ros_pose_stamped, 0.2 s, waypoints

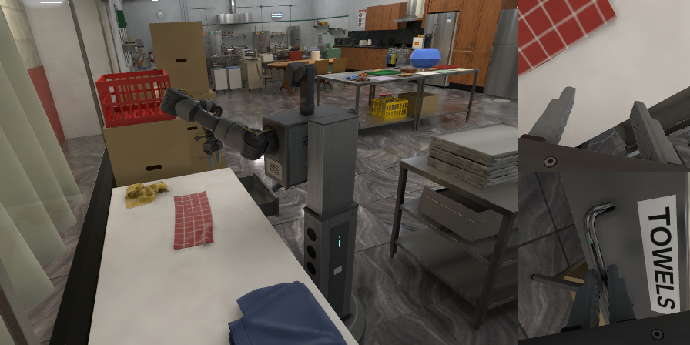R 481 -74 705, 16 80 -57, 11 56 82, 10. L 455 281 991, 0 0 -100, 53 -85 0, 59. Base. Camera -1025 860 1604, 80 -45 -40, -51 -86 -5
right_pose: {position: {x: 0.4812, y: -0.0738, z: 0.7054}, orientation: {x: 0.087, y: 0.883, z: 0.459, w: 0.047}}
right_gripper: {position: 0.0098}
left_pose: {position: {x: 0.4547, y: 0.2815, z: 0.9909}, orientation: {x: -0.961, y: -0.276, z: -0.002, w: 0.000}}
left_gripper: {position: 0.0587}
base: {forward: 0.0000, left: 0.0000, turn_left: 0.000}

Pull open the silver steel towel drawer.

right_pose: {position: {x: 0.4749, y: -0.1077, z: 0.7072}, orientation: {x: 0.090, y: 0.883, z: 0.459, w: 0.046}}
right_gripper: {position: 0.0003}
left_pose: {position: {x: 0.4542, y: 0.2814, z: 0.9910}, orientation: {x: -0.961, y: -0.276, z: -0.002, w: 0.001}}
